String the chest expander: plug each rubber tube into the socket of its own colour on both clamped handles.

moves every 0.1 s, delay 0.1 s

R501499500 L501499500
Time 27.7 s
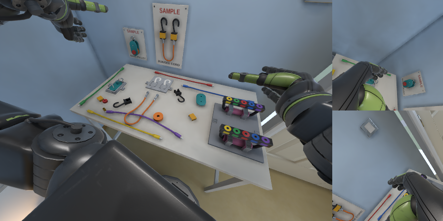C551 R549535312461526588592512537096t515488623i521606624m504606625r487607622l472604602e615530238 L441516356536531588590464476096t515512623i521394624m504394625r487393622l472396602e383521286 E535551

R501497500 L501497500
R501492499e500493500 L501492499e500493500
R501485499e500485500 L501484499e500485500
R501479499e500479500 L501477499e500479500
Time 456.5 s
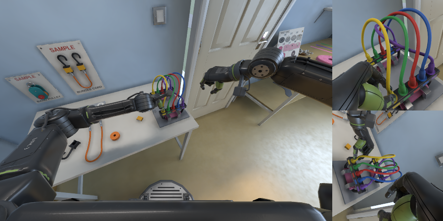C550 R544579351505595530417488554016t515525624i515569625m506543574r490540566l479539559e620541276 L492616355536593510519503402000t516464624i516443625m507455563r490458556l478458551e406575301 E500550

L499495498
hold
hold
R503496498497502501500t500488500i500512500 Lt503471487i506529486m500500501r500500501
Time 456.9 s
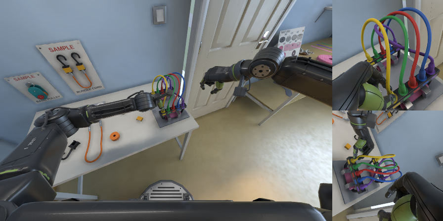C550 R544578351505595530417488554016t515525624i515569625m506543574r490540566l479539559e620541275 L492616355535593509519503402000t516464624i516442625m507455563r490458556l478458551e406575300 E500550

R508494499495503503500t500484500i500516500 L499496499t501492496i502508496m500500502r500500503l501502502
R510492500494503504500 Lt500518500i500483500m500500506r500502508l501503505
R511492499494504504500 Lt499527501i499474500m500501506r500501506l501502508
R510492499494504504500 Lt499529500i498472500r500501503
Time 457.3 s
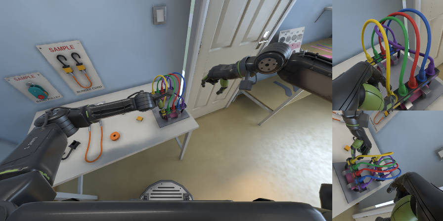C550 R548576351502598521420489559039t515510624i515584625m506543574r490540566l479539559e621540274 L492615355536593510519503402020t515477624i516428626m507455568r490459563l479461556e406575301 E500550

R510493500494504504500 L497499499t499515500i499486500m499500505r500500502
R509493501494504504500 L489496497t500504500i500497500m499500505r500500502l500500501e490494497
R510492500494504504500 L479492495r500500502
R510492499495503504500 L473487494
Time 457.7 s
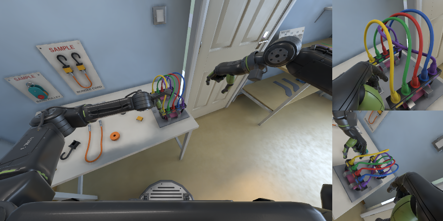C550 R552573351497599512424489565039t515509624i515584625m506543574r490540566l479539559e621540273 L488614354536593510519503402041t515492624i515415625m506456574r490459565l479461559e402573299 E500550

R510492499495503504500 L470481493t500499500r500501501
R510493499494504504500 L470471493
R510493500494504504500e500496499 L470463494
R510493500494504504500 L470459494
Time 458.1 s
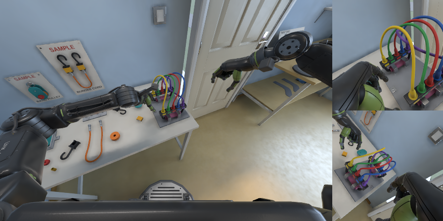C550 R556571351492600505428490569039t515509624i515584625m506543574r490540566l479539559e622540272 L477604352536593510519503402040t515491625i515415625m506456574r490460566l479461559e394569295 E500550

R510493500494504504500 L469460493e475474484
R510493499494504504500 L466461493500501499500
R511493499494503503500 L463464493500502498500
R510493499494503503500 L460470492500502497500
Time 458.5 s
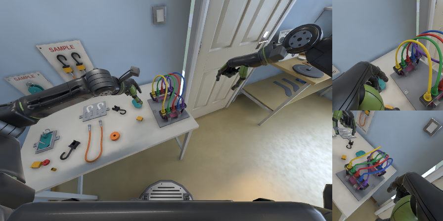C550 R562568351485599496433493574039t515509624i515584625m506543574r490540566l479539559e622539271 L461586349537592509518503402040t515491625i515415625m506456574r490460566l479461559e380557285 E500550

R510492500494504504500 L456474493500502497500
R510492500495504504500 L454478493500503496500
R510493500495504504500 L453479493500503495500
R511493499494504504500 L452480493500503496500
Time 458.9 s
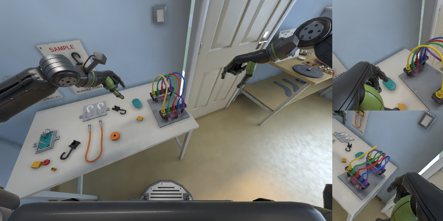C550 R566565351480597490437495578040t515509624i515584625m506543574r490540566l479539559e622539271 L445577347542590508515502401040t515491625i515415625m506456574r490460566l479461559e372553272 E500550

R511493499494503504500 L453480493500504496500
R511493500494503504500 L453480493500504495500
R510494500494503503500 L457481494500503496500
R506496499497502502500 L473488496500502498500
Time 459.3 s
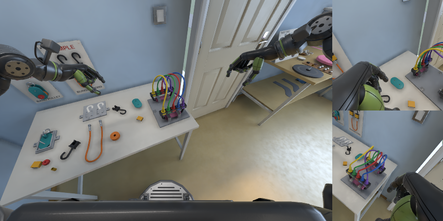C550 R571562351473594481442500581040t515509624i515584625m506543574r490540566l479539559e622538272 L423568344549587505509501400040t515491625i515415625m506456574r490460566l479461559e365549253 E500550

R502498499499501501500
hold
L501499499
hold
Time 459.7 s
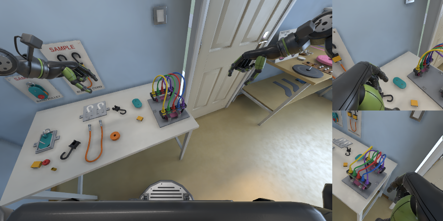C550 R571562351472594480443500582040t515509624i515584625m506543574r490540566l479539559e622538272 L421567344550587505509500400040t515491625i515415625m506456574r490460566l479461559e364548252 E500550

L500499498
hold
L501500498
hold
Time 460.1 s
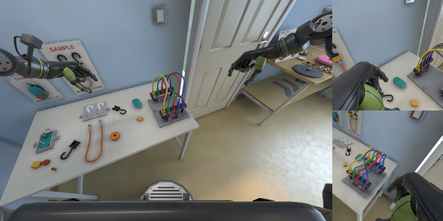C550 R571562351472594480442500582040t515509624i515584625m506543574r490540566l479539559e622538272 L421567344550587505509500400040t515491625i515415625m506456574r490460566l479461559e364548252 E500550

hold
hold
hold
hold
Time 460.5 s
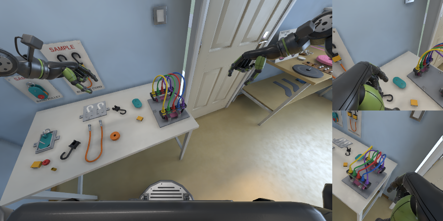C550 R571562351472594480443500582040t515509624i515584625m506543574r490540566l479539559e622538272 L421567344550587505509500400040t515491625i515415625m506456574r490460566l479461559e364548252 E500550

hold
hold
hold
hold
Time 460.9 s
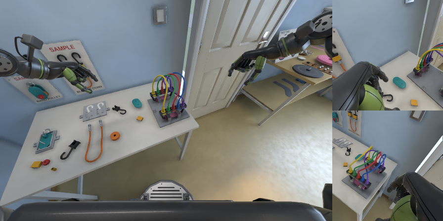C550 R571562351472594480442500582040t515509624i515584625m506543574r490540566l479539559e622538272 L421567344550587505509500400040t515491625i515415625m506456574r490460566l479461559e364548252 E500550

done
